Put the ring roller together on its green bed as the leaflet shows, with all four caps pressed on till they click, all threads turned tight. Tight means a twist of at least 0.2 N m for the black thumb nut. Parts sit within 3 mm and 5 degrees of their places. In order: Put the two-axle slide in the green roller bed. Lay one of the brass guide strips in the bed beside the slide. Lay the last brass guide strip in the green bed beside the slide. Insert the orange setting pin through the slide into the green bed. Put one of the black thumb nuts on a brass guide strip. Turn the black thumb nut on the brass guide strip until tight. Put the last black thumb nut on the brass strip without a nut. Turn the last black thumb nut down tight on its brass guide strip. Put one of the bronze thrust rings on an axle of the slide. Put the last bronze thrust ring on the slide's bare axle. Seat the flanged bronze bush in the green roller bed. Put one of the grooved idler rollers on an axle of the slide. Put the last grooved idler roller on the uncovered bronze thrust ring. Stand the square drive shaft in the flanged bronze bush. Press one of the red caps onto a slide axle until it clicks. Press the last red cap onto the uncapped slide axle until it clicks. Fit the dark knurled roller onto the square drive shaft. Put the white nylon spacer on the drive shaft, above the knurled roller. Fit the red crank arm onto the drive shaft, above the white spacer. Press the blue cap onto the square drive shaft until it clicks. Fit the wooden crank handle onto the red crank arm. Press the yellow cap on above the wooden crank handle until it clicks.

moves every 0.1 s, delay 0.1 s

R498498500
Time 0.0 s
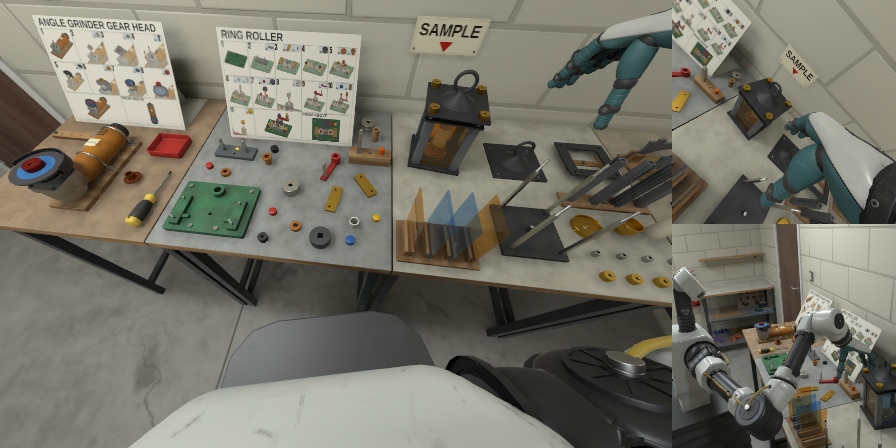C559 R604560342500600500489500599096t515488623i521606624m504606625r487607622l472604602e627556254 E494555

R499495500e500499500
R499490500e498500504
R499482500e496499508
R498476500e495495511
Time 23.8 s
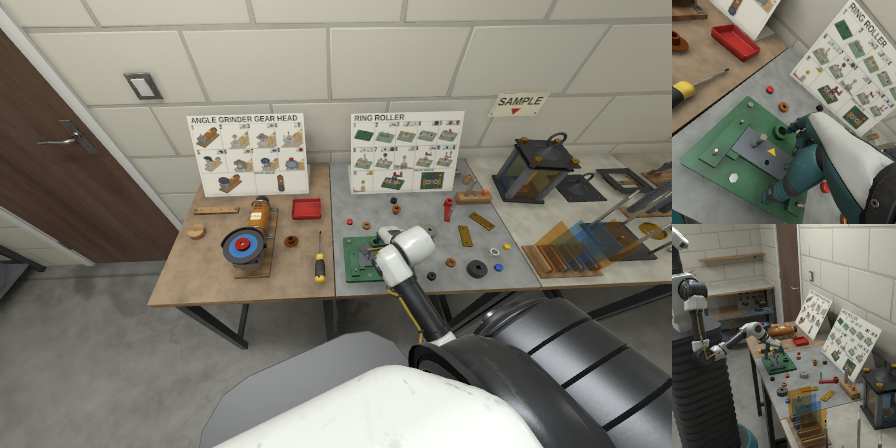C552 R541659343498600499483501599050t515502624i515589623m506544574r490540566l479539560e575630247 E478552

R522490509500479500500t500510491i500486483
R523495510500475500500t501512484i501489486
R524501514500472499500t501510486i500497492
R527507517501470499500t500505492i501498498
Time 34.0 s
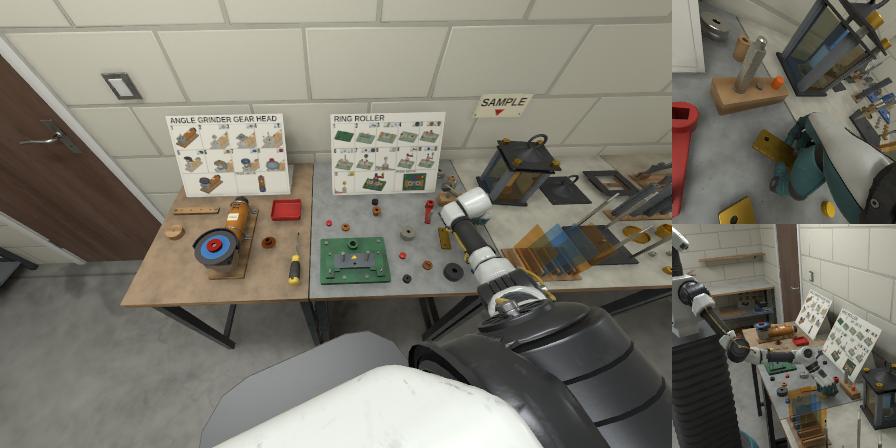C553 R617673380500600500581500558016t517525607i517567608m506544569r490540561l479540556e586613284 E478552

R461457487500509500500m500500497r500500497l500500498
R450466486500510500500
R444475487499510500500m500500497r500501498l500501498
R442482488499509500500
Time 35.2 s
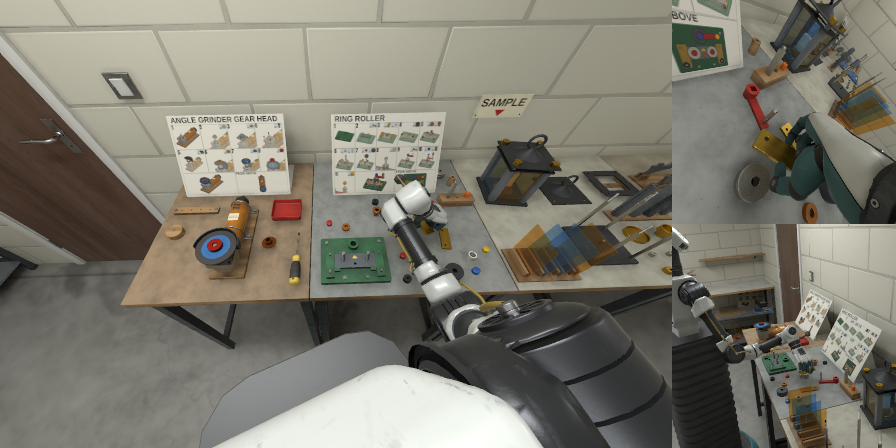C553 R577666369500600500594500534016t517525607i517567608m506545563r490543556l478542551e565627280 E478552

R499498499
B496501500
B484505500
B470510501
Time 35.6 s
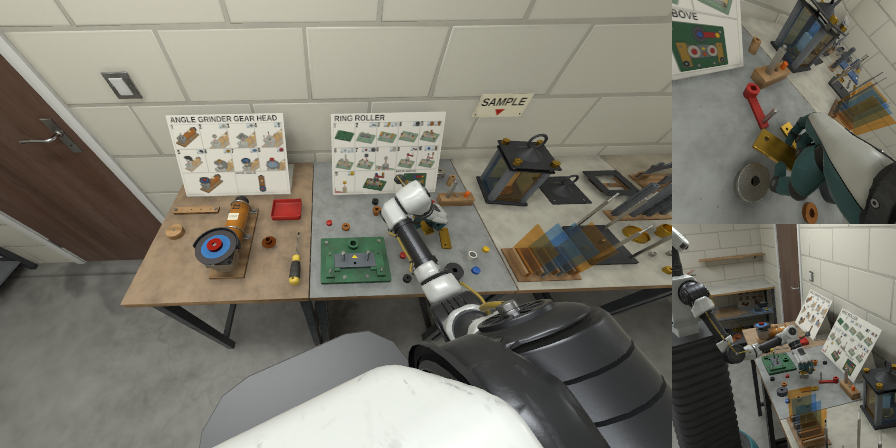C553 R577666368500600500594500534016t517525607i517567608m506545563r490543556l478542551e565627277 E478552

B460513501
B457513501
B464511501
B479507500
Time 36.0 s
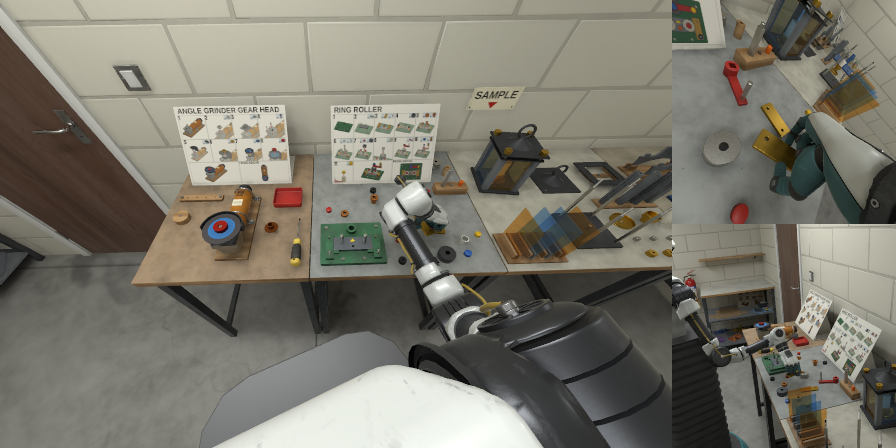C552 R577665370500600501594500534016t517525607i517567608m506545563r490543556l478542551e565627283 E478552

hold
hold
hold
R499497498500501500500
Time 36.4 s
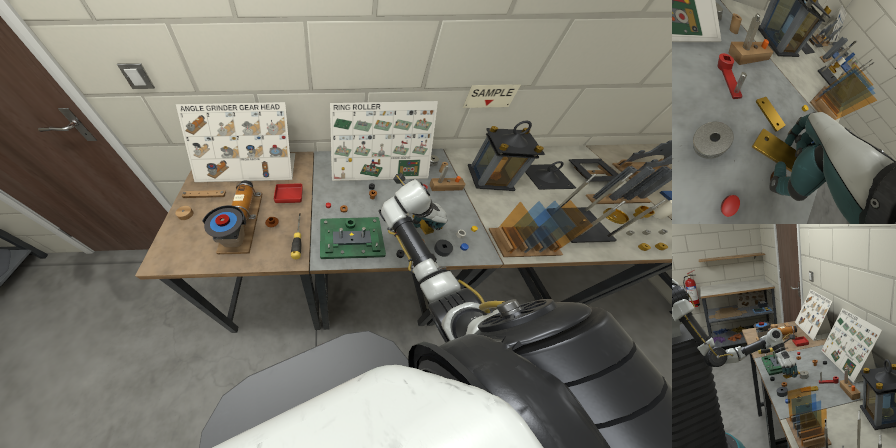C553 R577666369500600500594500534016t517525607i517567608m506545563r490543556l478542551e564627280 E478552

hold
hold
hold
hold
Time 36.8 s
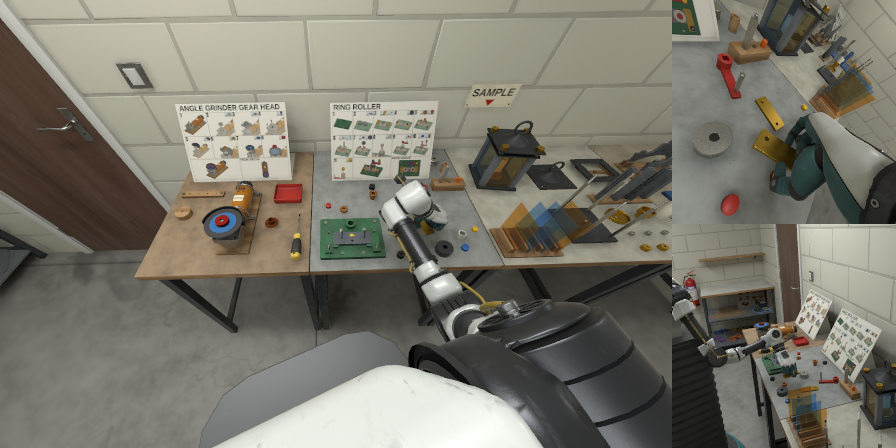C552 R577665369500600500594500533016t517525607i517567608m506545563r490543556l478542551e564627281 E478552

hold
hold
hold
R488493494500501500500
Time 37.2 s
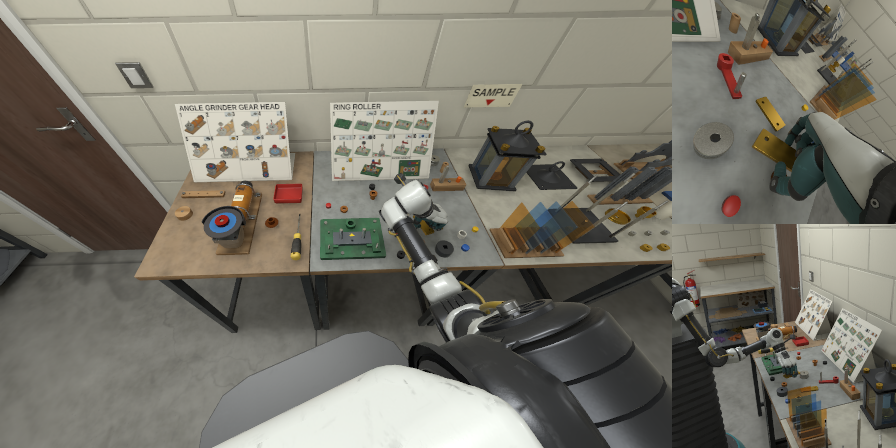C553 R577666369500600500594500533016t517525607i517567608m506545563r490543556l478542551e564627280 E478552

R474488489500503500500
R456486485500506500500
R444488483500509500500
R436495483500512500500t499510496l500500499
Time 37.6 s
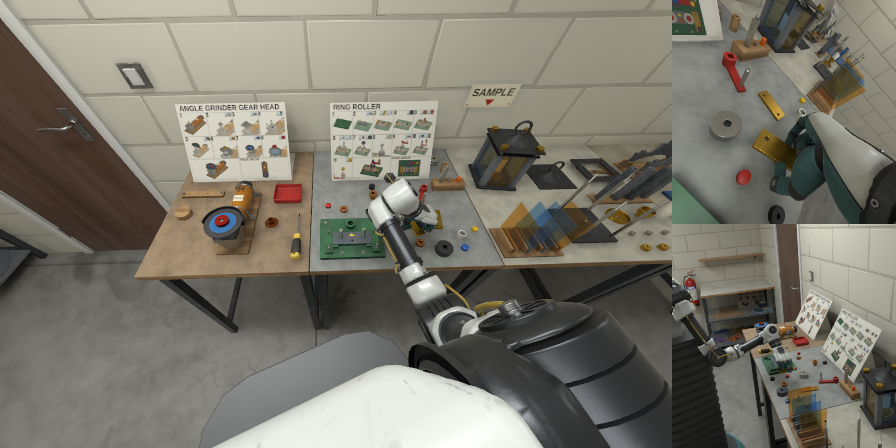C553 R559661363500600500597500524016t517525607i517567608m506545563r490543556l478542551e551630280 E478552

R435501485500514500500
R443506489500514500500
R453507492500512500500
R469507496500508500500
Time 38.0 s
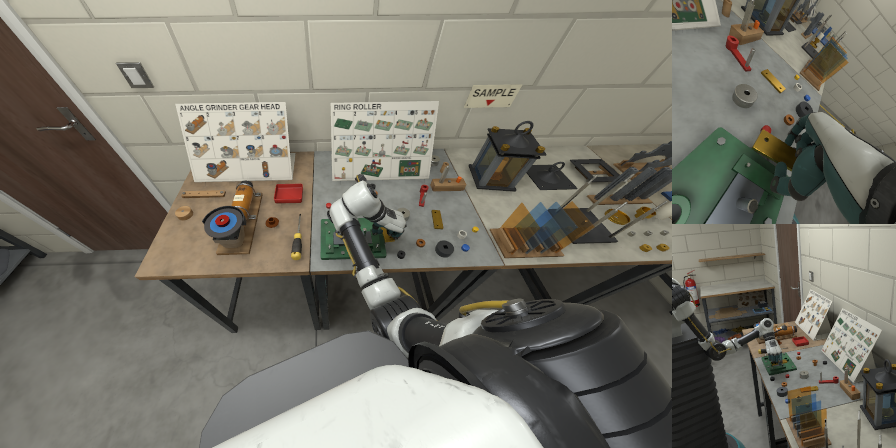C553 R540664359500600500600500508016t516525607i517567608m506545563r490543556l478542551e530630280 E478552

R482505499500504500500
R493502500500502500500
R497499499
hold
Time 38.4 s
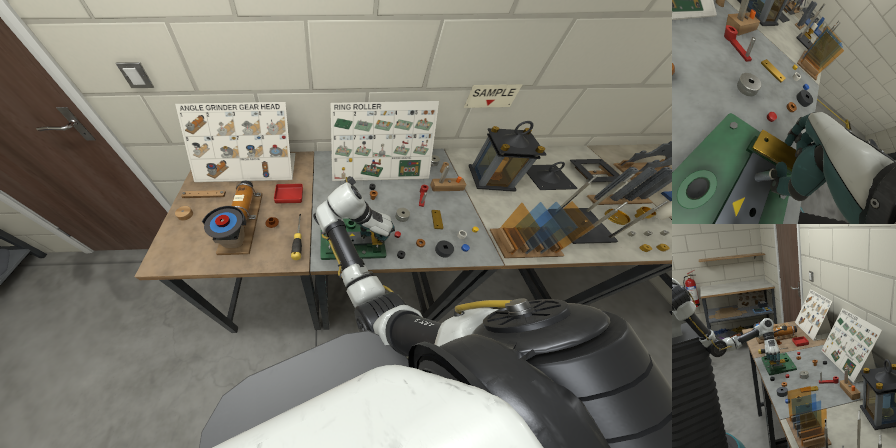C553 R535666359500600500600500504016t516525607i517567608m506545563r490543556l478542551e526629280 E478552

hold
R500498498502500501500
R500499496504501502500
R500501496504501502500
R500503497
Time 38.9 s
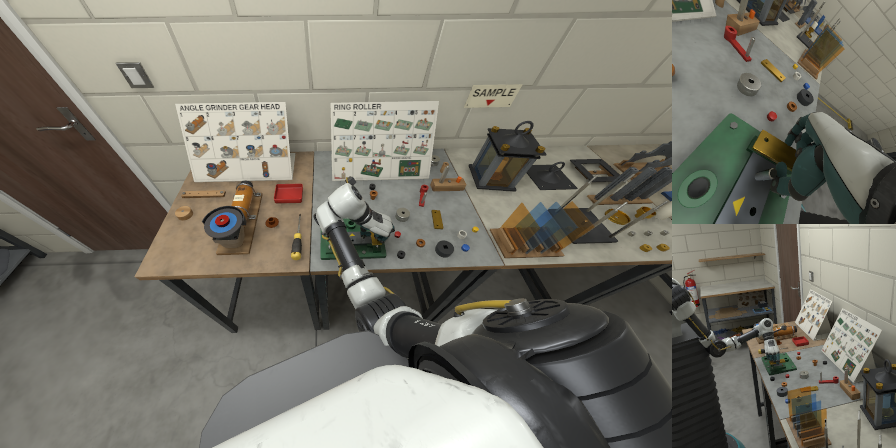C553 R535666359499600503600501503016t516525607i517567608m506545563r490543556l478542551e527630278 E478552

R500504498
R500504499
R499504499
R499504499
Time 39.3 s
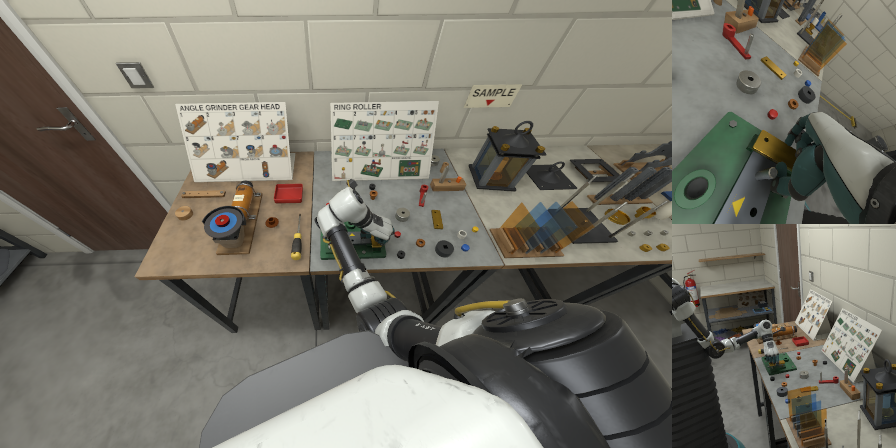C553 R535668359498600504600502503016t516525607i517567608m506545563r490543556l478542551e527630278 E478552

R499504499
R499504499
R500504499
R500504499
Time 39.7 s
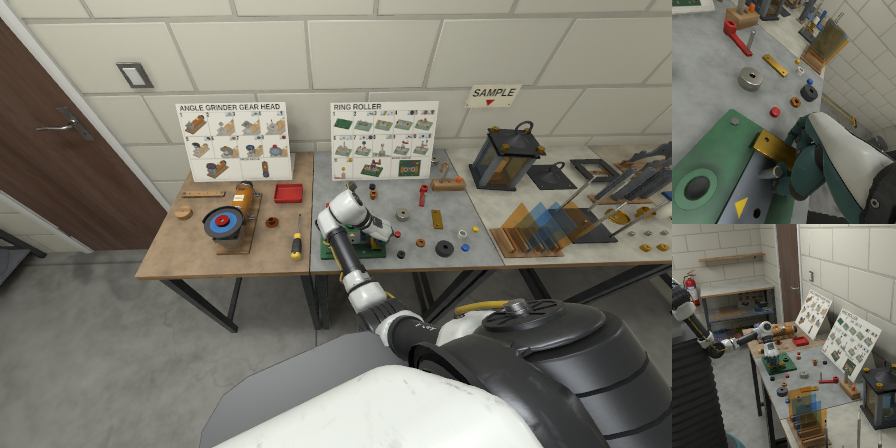C553 R535671359498600504600502503016t516525607i517567608m506545563r490543556l478542551e527630278 E478552

R499504499
R499503499
R499501498
hold
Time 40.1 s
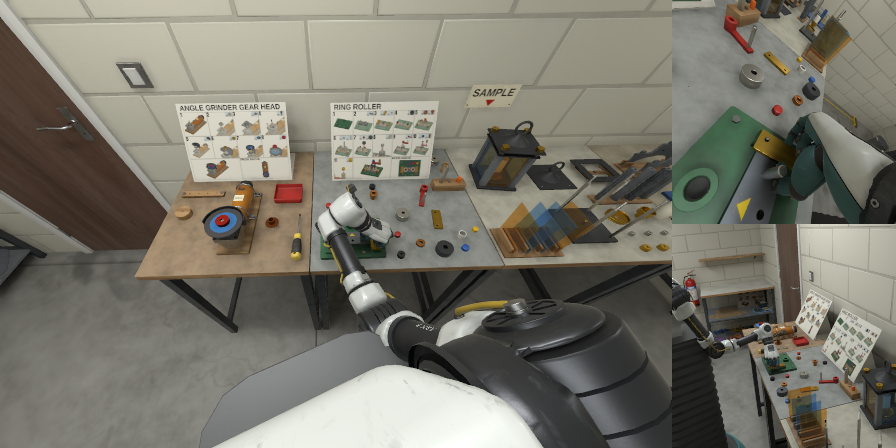C553 R535673359498600504600502503016t516525607i517567608m506545563r490543556l478542551e527630278 E478552

hold
Rt501510496i502488495
Rt500505498i501494498
Rt500499500i500500501
R499498499t500497500i500502500
R499497499t499495500i499505500
R499492499t498493500i499509499m500499503r500499502l501499502
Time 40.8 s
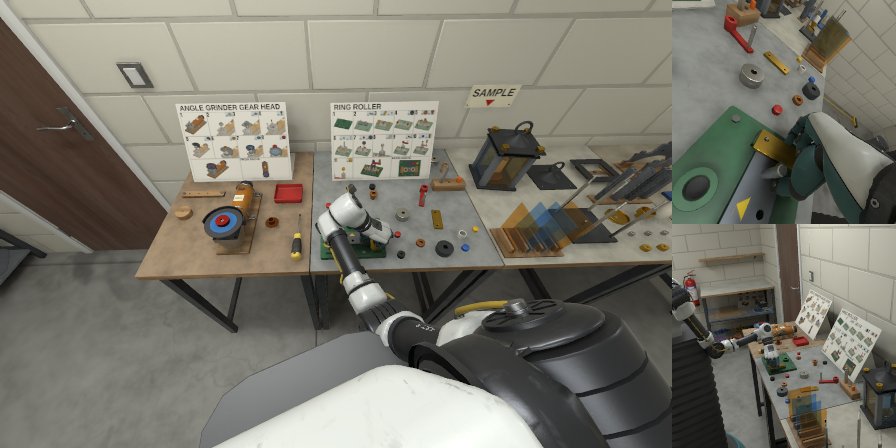C553 R535673359498600504600502503021t516522607i517570608m506545563r490543556l478542551e527630277 E478552

R500486500501498500500t500496500m500499506r500499504l500499503
R504483501501488500500i500503500m500500507r500497505l501498506
R509484502500476499500m500500506r500499506l500499504
R512487502500468498500m500500505r500500504
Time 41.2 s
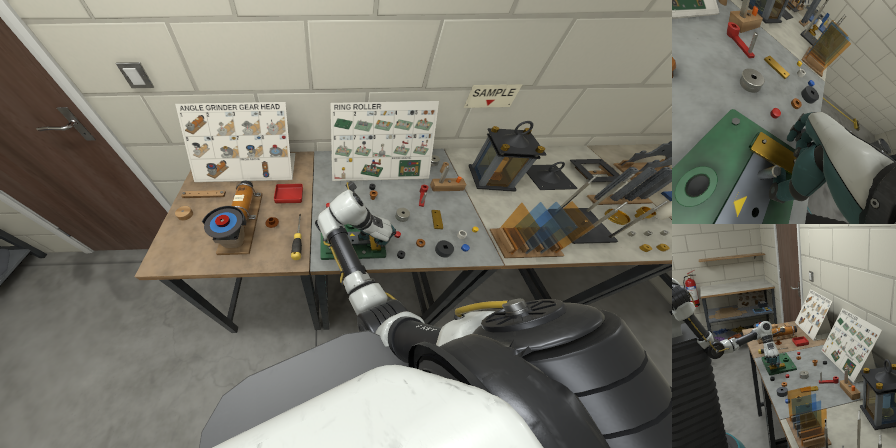C553 R536668359498600504599502513028t516518607i516576607m506544569r490540561l478540555e530631275 E478552

R513490503500466498500m500500504r500501503l500500502
R515492503500465499500r500500502
R517493504500465499500m500500501l501500502
R519495504500464499500r500499501
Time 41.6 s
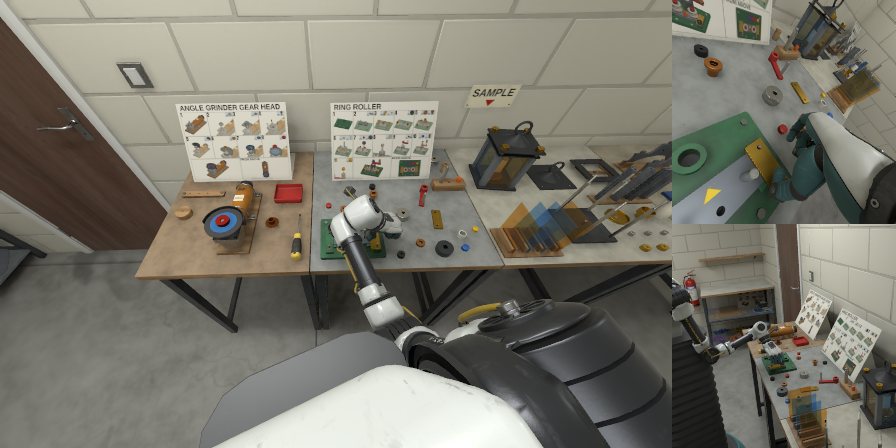C553 R541665361498600503582500557027t516518607i516576608m506544574r490541565l478539558e541635268 E478552

R519497504500464498500l501500501
R516499503499465498500r500500501
R513500502499467499500
R509501501499472499500
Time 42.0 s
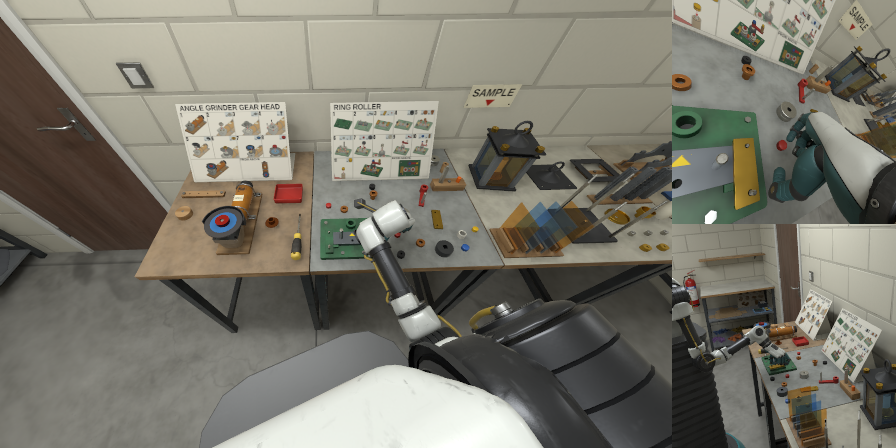C553 R548665362499600501546500589027t516518607i516576608m506544574r490540566l479539559e560633264 E478552

R507501501500479499500
R503501500500488500500
hold
hold
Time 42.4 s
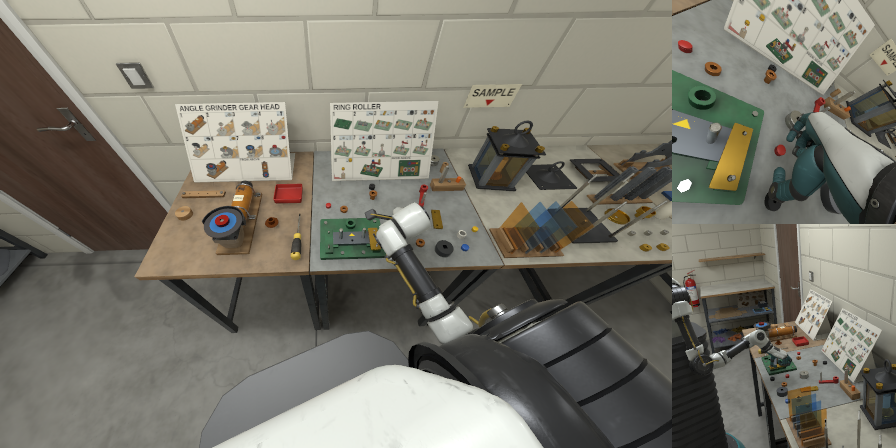C553 R551666363500600500521500598027t516518607i516576608m506544574r490540566l479539559e569631263 E478552

hold
hold
hold
R500499500
hold
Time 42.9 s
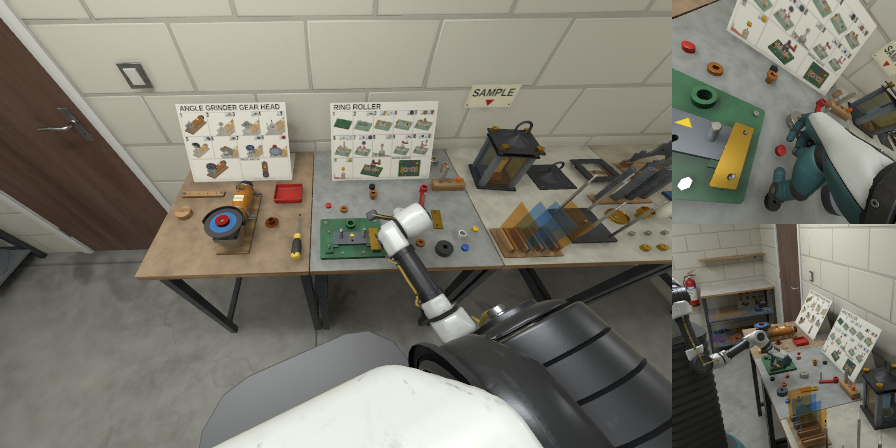C553 R551666363500600500521500598027t516518607i516576608m506544574r490540566l479539559e569631263 E478552

hold
R499499500
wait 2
B499499501
B497496503
B495491506
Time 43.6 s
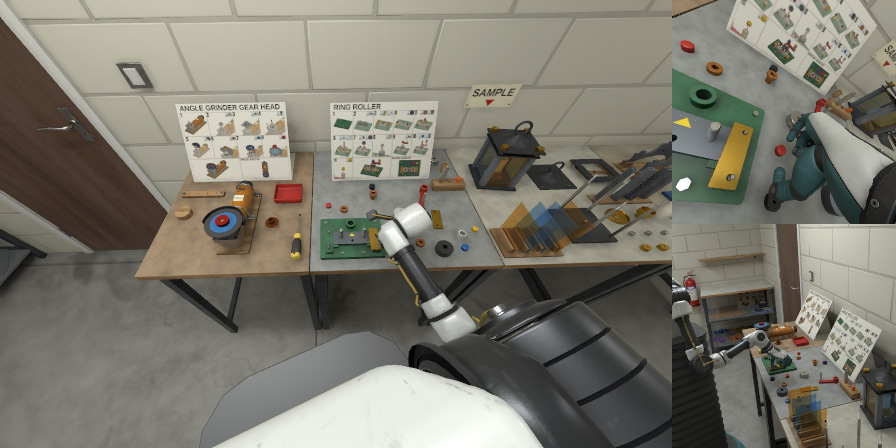C553 R551666363500600500522500598027t516518607i516576608m506544574r490540566l479539559e570631263 E478552

B493486510
B490482513
B487478516
B485474519
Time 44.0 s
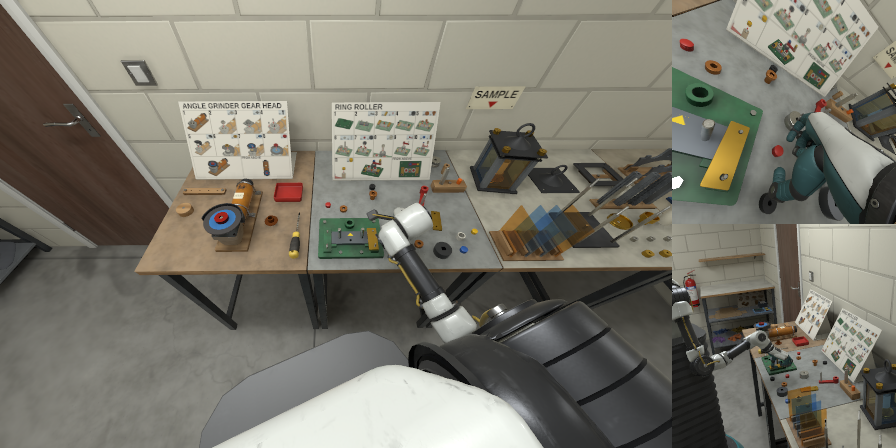C553 R552666363500600500522500598027t516518607i516576608m506544574r490540566l479539559e571631263 E478552

B483470522
B482468524
B481465526
B480464527
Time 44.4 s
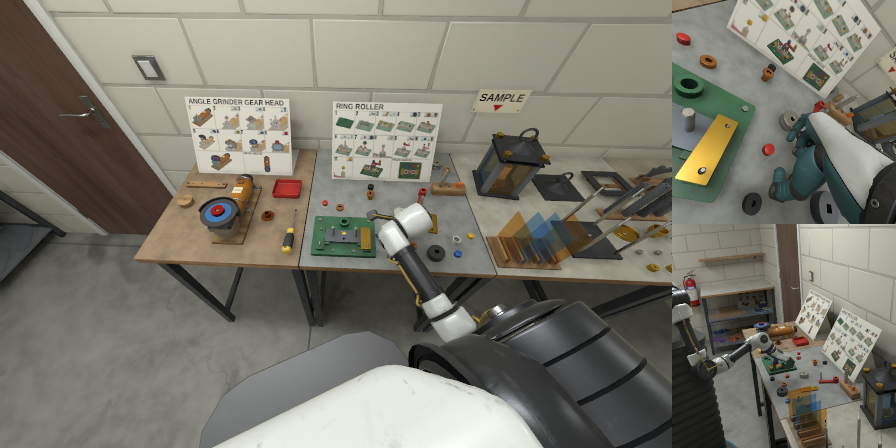C552 R552666363500600500522500598027t516518607i516576608m506544574r490540566l479539559e571631264 E478552

B479462529
B479462528
B478460529
B478461529
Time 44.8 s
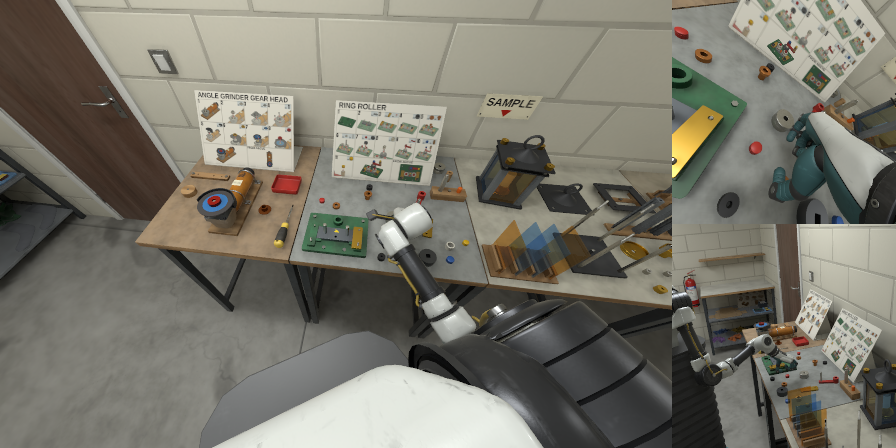C553 R551666363500600500522500598027t516518607i516576608m506544574r490540566l479539559e571631263 E478552

B479462528
B480464526
B482466525
B483469523
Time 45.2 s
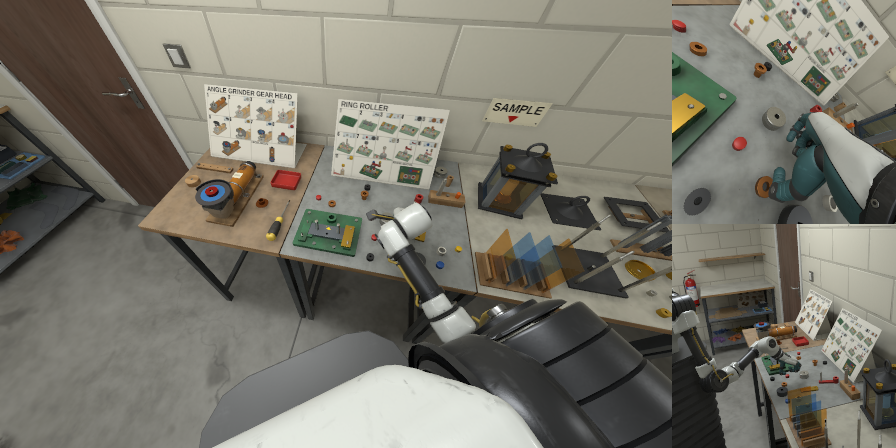C552 R551666363500600500522500598027t516518607i516576608m506544574r490540566l479539559e570631263 E478552

B484472521
B487476517
B489480515
B491484512
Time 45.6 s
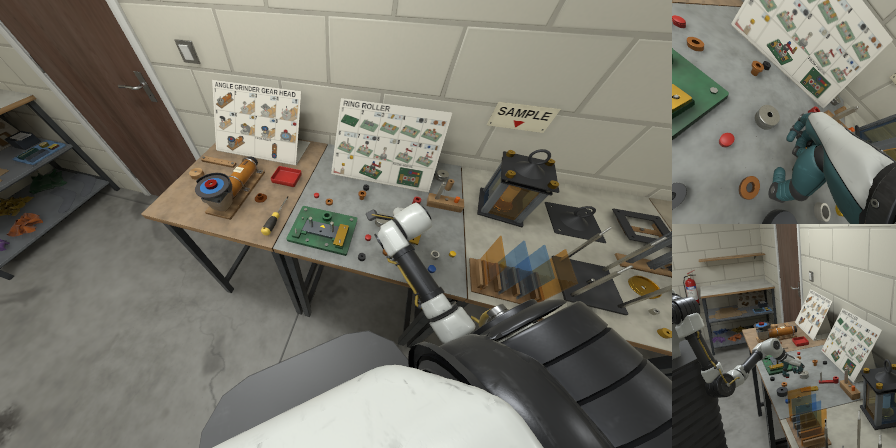C552 R551666363500600500522500598027t516518607i516576608m506544574r490540566l479539559e569631263 E478552

B493489509
B496493505
hold
hold
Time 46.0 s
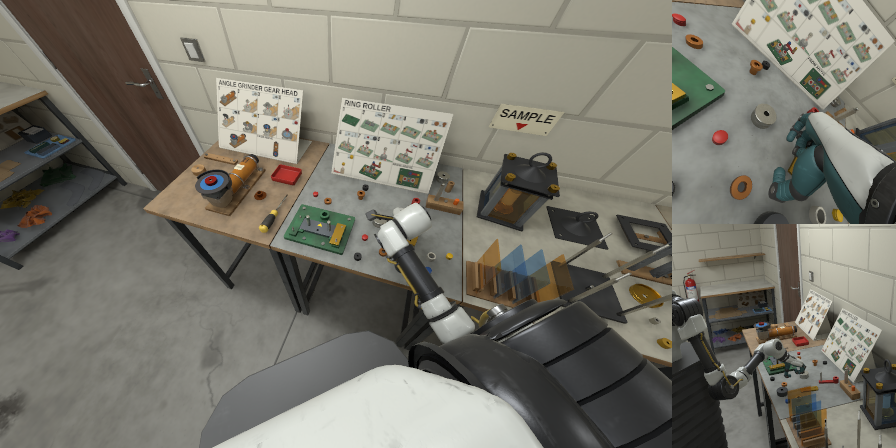C552 R551666363500600500522500598027t516518607i516576608m506544574r490540566l479539559e568631263 E478552

R504499502500493500500
R510499502500484500500
R515499503500474500500
R515500503500467500500
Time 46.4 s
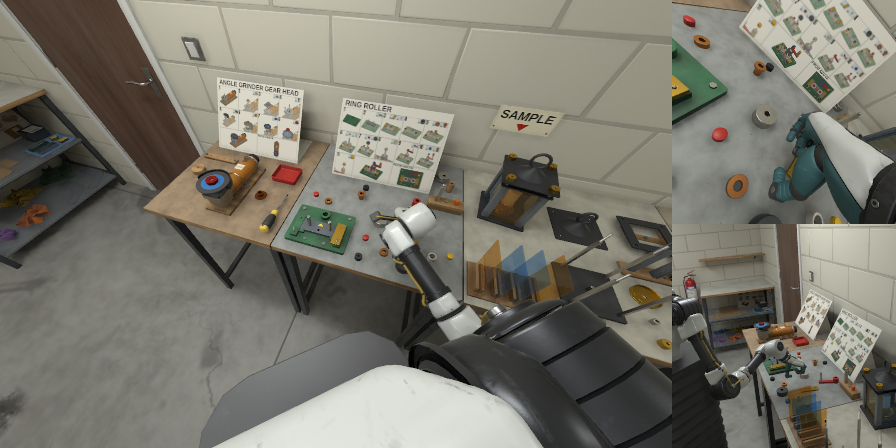C553 R554666363500600500507500600027t516518607i516576608m506544574r490540566l479539559e580626263 E478552

R514502504500463500500
R513504504500461500500
R513506505500462501500
R515508506500463501500
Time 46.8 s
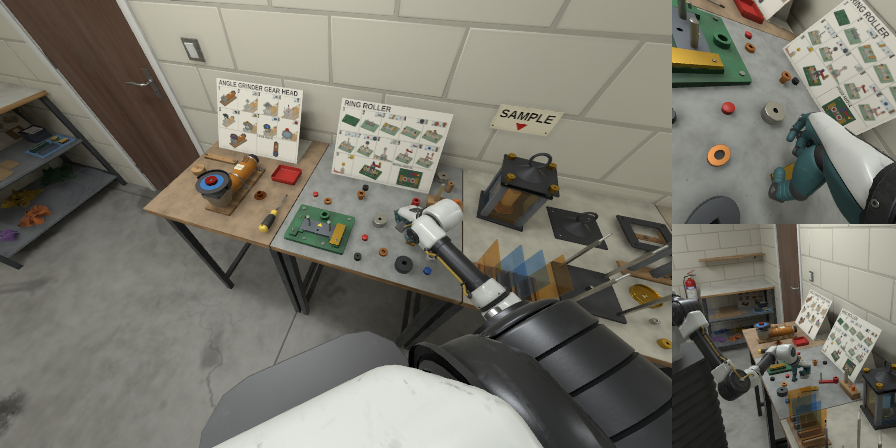C553 R559668365501600500458501591027t516518607i516576608m506544574r490540566l479539559e595614269 E478552

R517510506500465501500
R518511506500466500500
R517512504500470500500
R514512502500475501500
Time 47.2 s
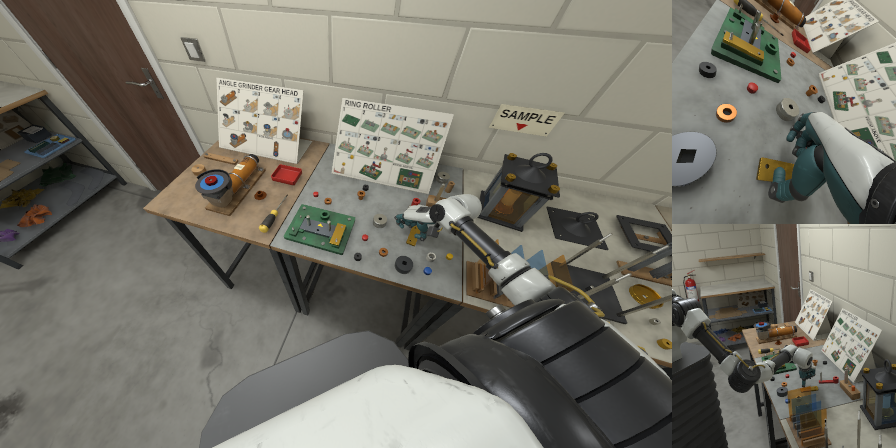C553 R567673367501600499421501561027t516518607i516576608m506544574r490540566l479539559e596609278 E478552

R509509500500484501500
R503504499
hold
hold
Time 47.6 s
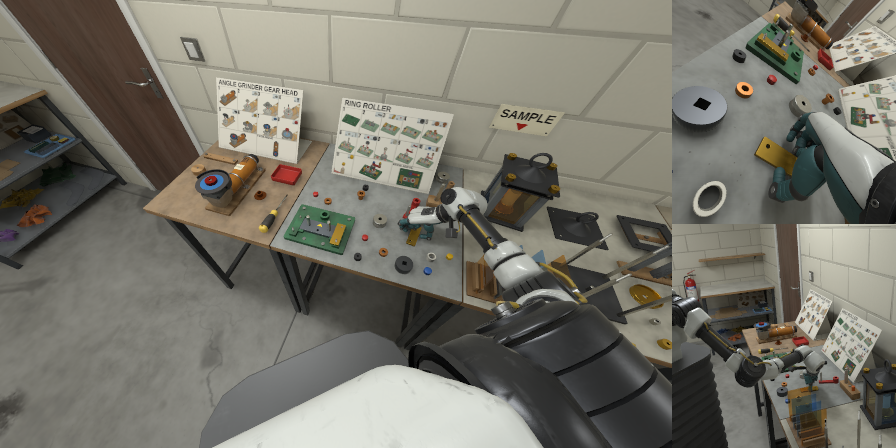C553 R570676368500600500411500545027t516518607i516576608m506544574r490540566l479539559e594609282 E478552

hold
R501505498t500505500i500495500
R502510497501500499500
R502510498i501495500
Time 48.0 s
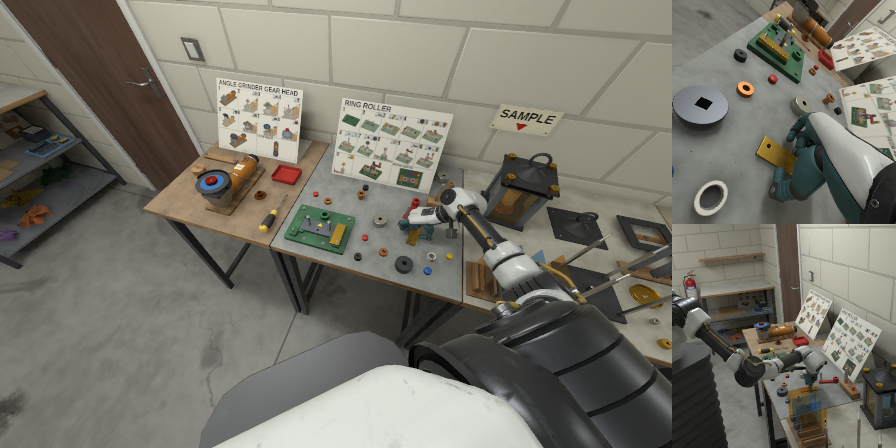C553 R570678367500600500411500545023t516520607i516573608m506544574r490540566l479539559e593610282 E478552

R500505499i501495500
Ri500499500
Rt501501499i500501500
Rt501504500
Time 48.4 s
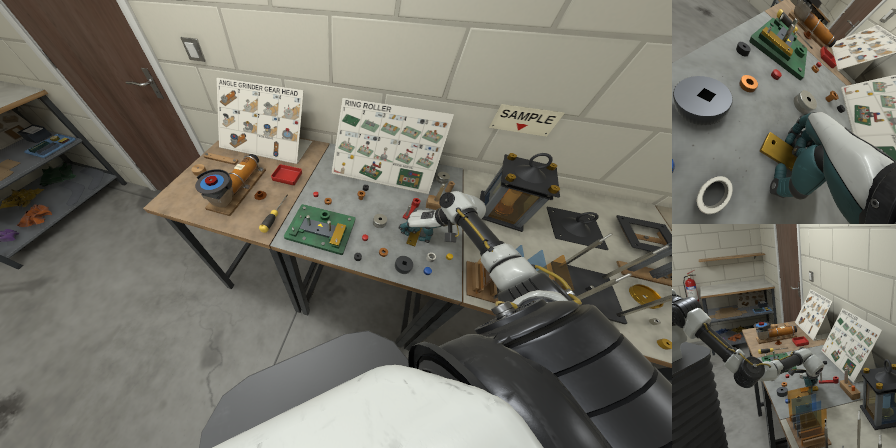C553 R571680367501600501411500545019t516523606i517570607m506544574r490540566l479539559e593610282 E478552

Rt501504500
R499496499t501504500
R499492499t500501500
R498487499t500502499i500496499m500500499r500500499
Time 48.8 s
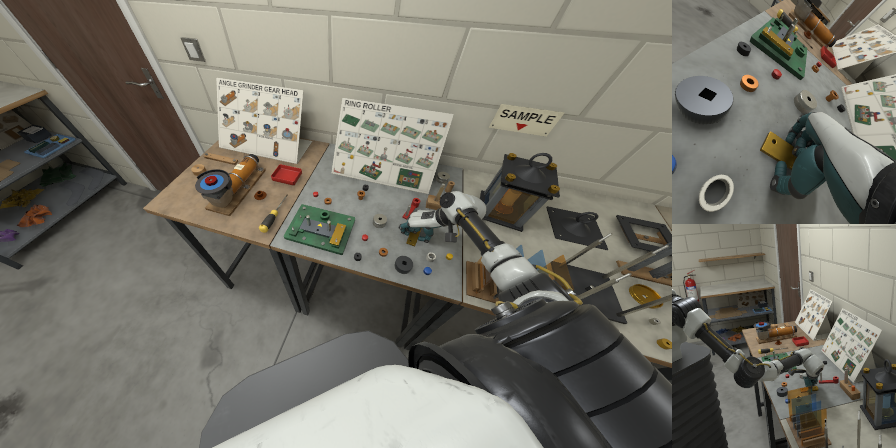C553 R571679367501600500411500545016t517526607i517571607m506544574r490540566l479539559e593610281 E478552

R497480499t500506497i501492497m500500497r500500497l500500498
R492462500t501510496i502489496
R486447500500499500500t501509497m500500497r500500497l501500497
R487459499t500498502i499498503m500500503r500500502l500500502
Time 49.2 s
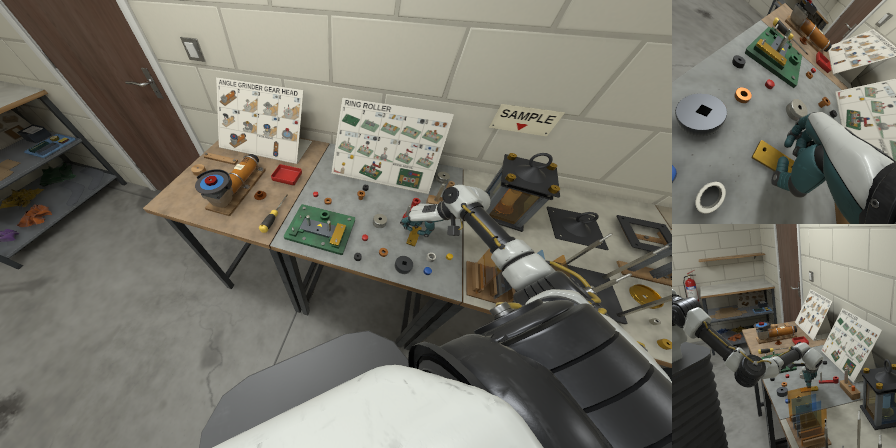C553 R568666367501600501411500545002t518535603i519560604m506544571r490540563l479539557e600603280 E478552

R492482499t500496503i499500504r500500503
Rt500498503i500499503
Rt500502501i501496501
Rt500504500i501495500
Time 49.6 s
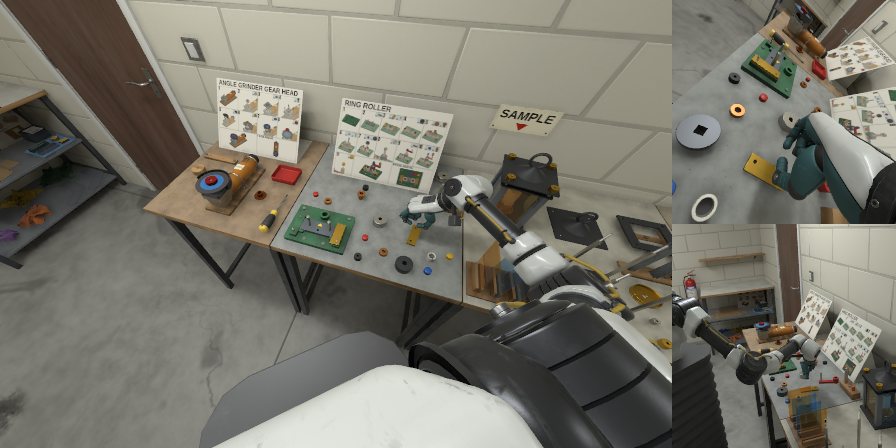C553 R567662367501600500410500544003t518533606i519558608m506544574r490540566l479539559e601602281 E478552

R499498499t500504500i500495500
Rt500503500i500495500
Ri500495500
Rt500498500i500501500
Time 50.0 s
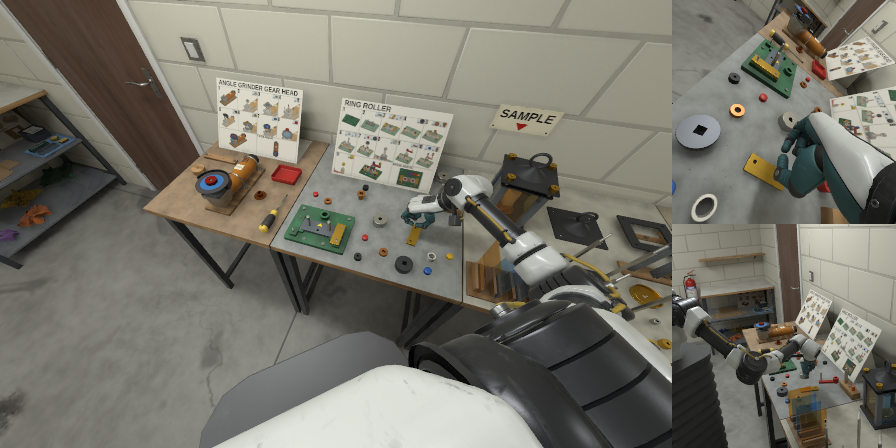C553 R566661367500600500410500544000t518537606i519553608m506544574r490540566l479539559e601601281 E478552

R500504499t499485500i498518499
R502512500t498482501i497523499
R505523500t498486501
R508531500t499493500i499507500
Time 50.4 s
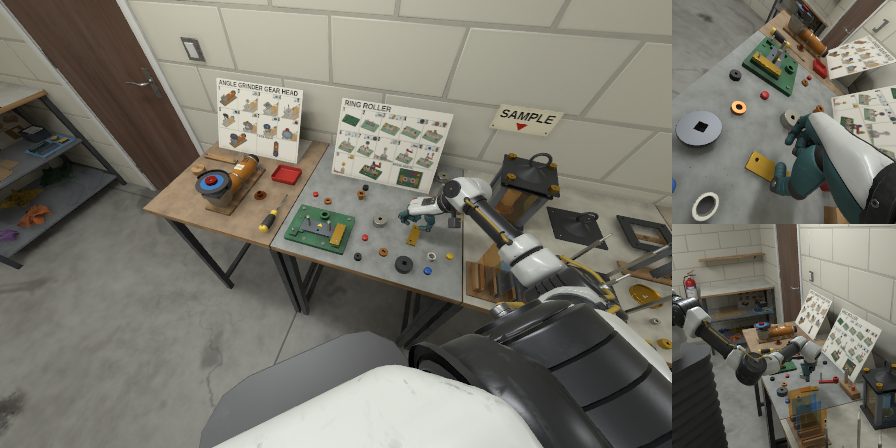C553 R568666367500600500410500544024t516520607i516574607m506544574r490540566l479539559e599604281 E478552

R508529499
R505520500500501500500t500499499
R503509500
R500503500500500500500
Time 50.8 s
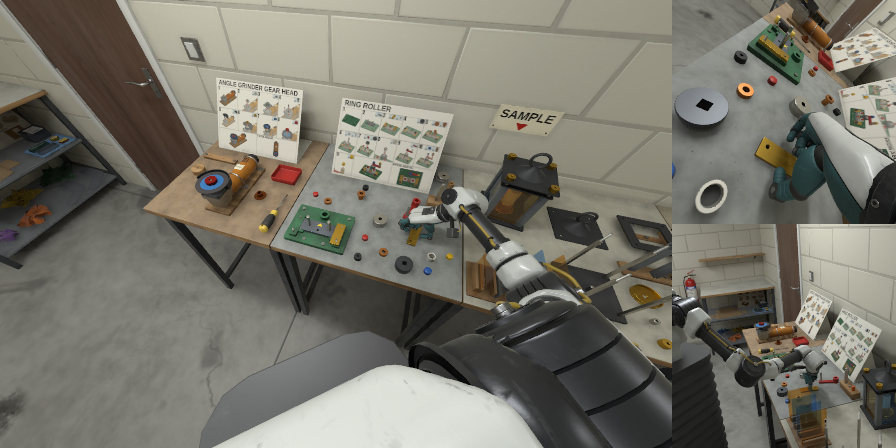C553 R570676367500600500411500545027t516518606i516576607m506544574r490540566l479539559e594609281 E478552

hold
R499498499
hold
R500500499t501504500i501495500
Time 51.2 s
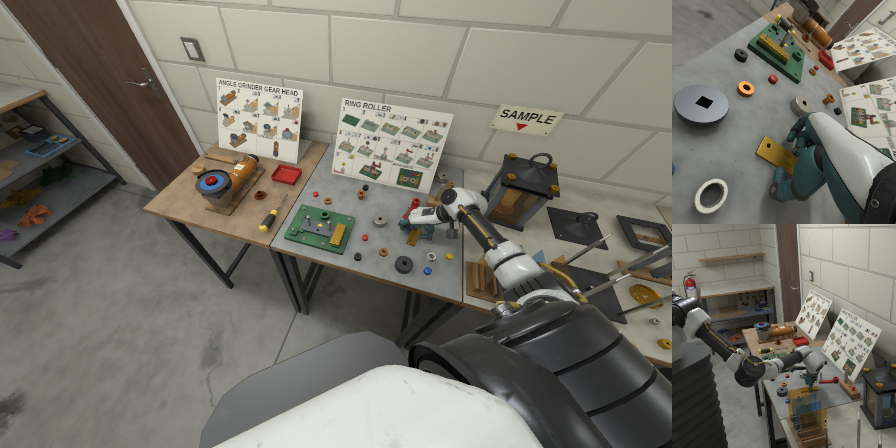C553 R570676368500600500410500545027t516518606i516576607m506544574r490540566l479539559e594609282 E478552

R500506498
R501510497t501504500i501495500
R500508498i500495500
R500504499t500502500i500495500
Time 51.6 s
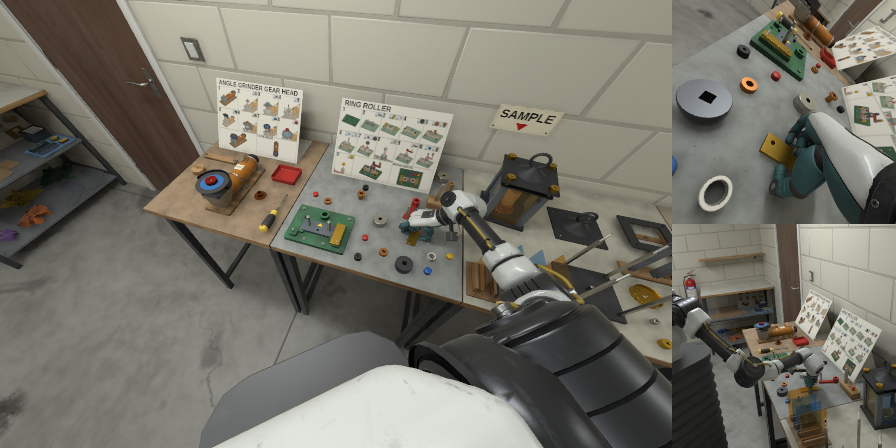C553 R571680367500600500411500545019t517523606i517569607m506544574r490540566l479539559e593610282 E478552

Ri500501500
R500500499t500502500
Rt500502499i501497499m500500499
R499499499t500505498i501492498m500500497r500500497l500500498
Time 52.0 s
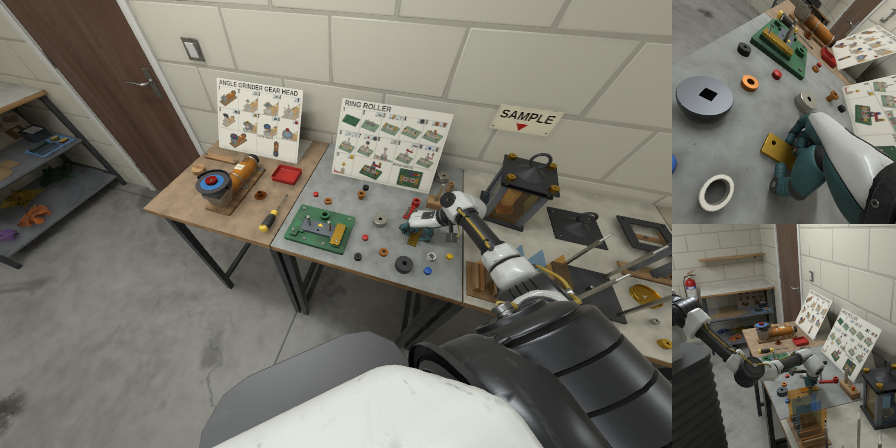C553 R571680367500600500411500545017t517524606i518568607m506544574r490540566l479539559e592610282 E478552

R499495499t501509497i502488496l501500497
R499490499m500500497r500500497
R499485500t501510497i502489496m500500497r500500497l501501498
R497476500i501489496m500500497r500500497l500500498
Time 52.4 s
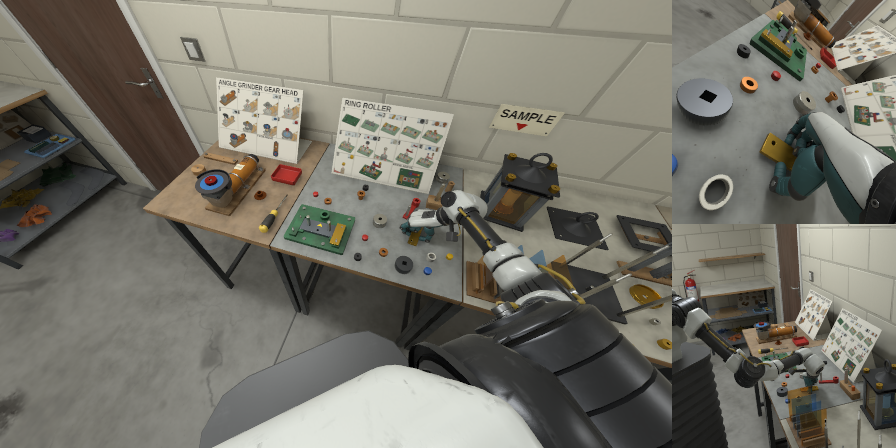C553 R571676367500600500411500545016t518525607i518567608m506544569r490540562l479540556e594609281 E478552

R491458500m500500497r500500497l500500498
R481443500500499500500t500510496m500500497r500500497l500500498
R467442499500498500500
R455450499500498500500i502488495m500500497r500501498l500501498
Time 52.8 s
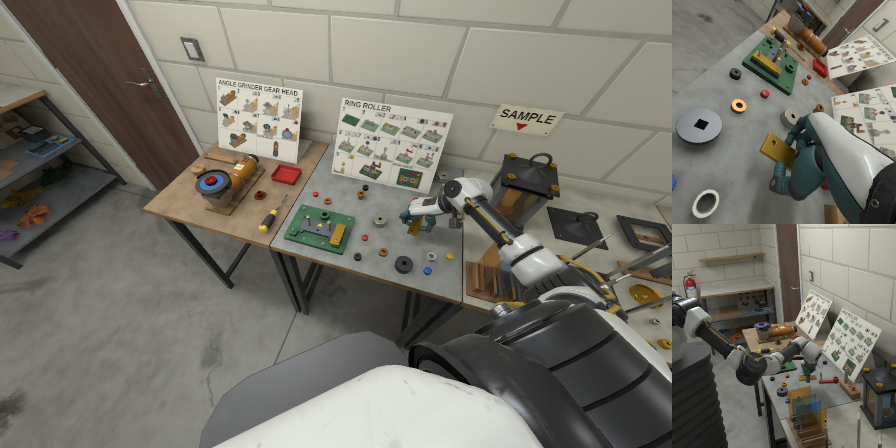C553 R564659367500600500410500544016t518525607i517567608m506544566r490540559l479540554e601601281 E478552

R444460500500497500500
R439468502500497500500
R435475502499497500500m500501498r499501498l500501499
R434478502500497500500
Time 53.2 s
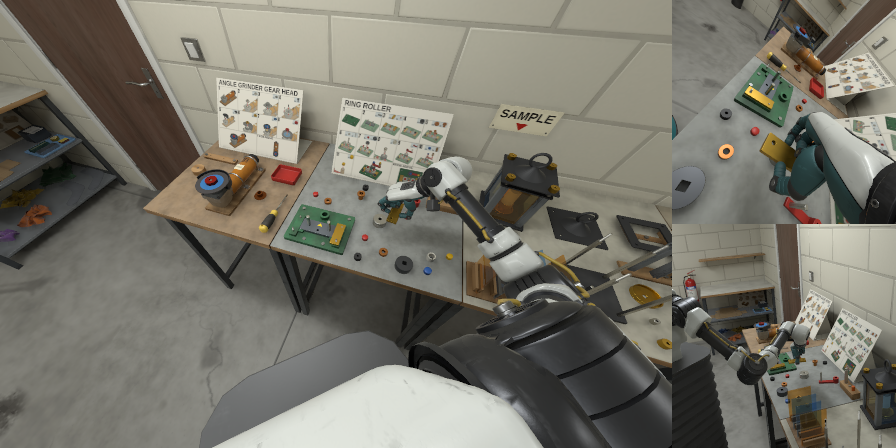C553 R541646368500600500408500540016t518525607i517567608m506544564r490541557l478541552e588611286 E478552

R433481501500496500500
R433485501500496500500r500502499l500500499
R432491502500496500500
R432497503500497500500
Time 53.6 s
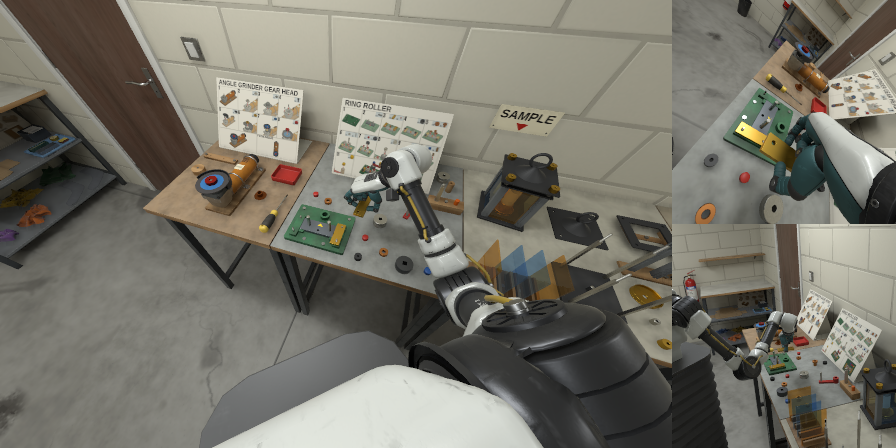C553 R515641368500600500406500535016t518525607i517567608m506545563r490543556l478542551e558622292 E478552

R432502505500498500500
R433505506
R435510508
R439517508
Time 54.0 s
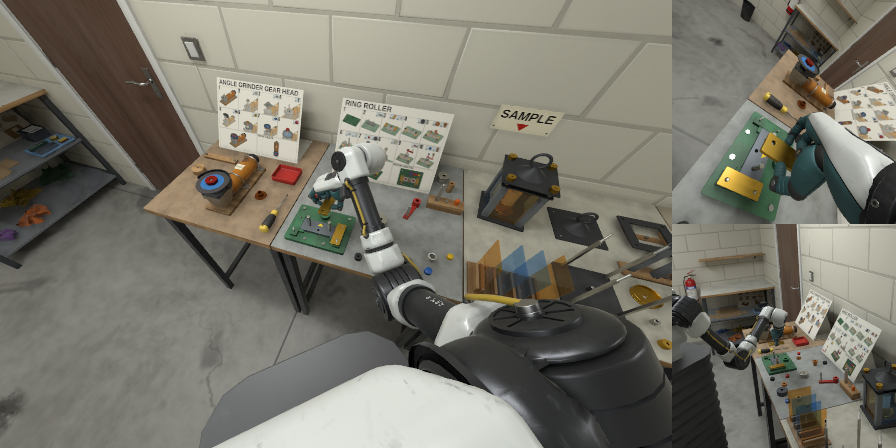C553 R489643371500600499406500534016t518525607i517567608m506545563r490543555l478542551e528622294 E478552

R446530508501499500500
R457540507
R472542505501498500500
R483536503
